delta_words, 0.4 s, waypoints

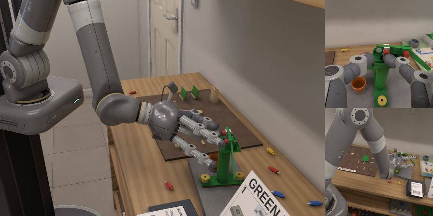R 134 476 797, 96 27 2, 2 -2 -100, 17, tips 0 -21 175, 30 123 159, 0 19 178, -30 125 157. Camera 675, 0 46 89, 100 0 0

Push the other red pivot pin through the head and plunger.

R left 30 up 10 near 10 open 1t500500500i500503497m500501500r500499501
